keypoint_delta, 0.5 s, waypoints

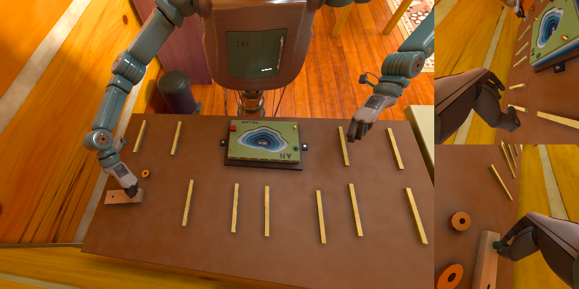R -406 670 160, -29 87 -40, 81 0 -59, 3, tips 15 33 124, 16 58 125, 6 44 72. L 372 583 291, 6 89 -46, 78 24 57, 28, tips 16 -17 107, 16 -76 107, 6 -43 74. Base. Camera 722, -11 89 45, 99 12 0

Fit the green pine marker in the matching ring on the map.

R500462500503501497496501502t501512496i502489497m500500495 L500500500504501503497499497t499500500i500500500m500500500 B500500500
